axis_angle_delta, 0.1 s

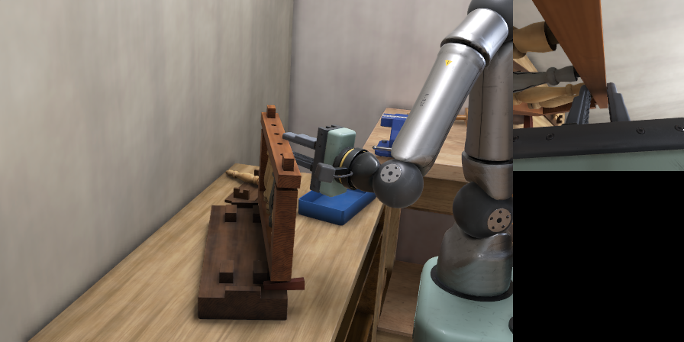R 393 186 243, 90 -43 4, -7 -5 100, 21. Base. Camera 135 1178 568, 29 -89 -34, -95 -31 2

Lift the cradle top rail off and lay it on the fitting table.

position: 0.5 0.2 0.1; rotation: 0.78 -0.54 -0.32 0.6; gripper: 0.0
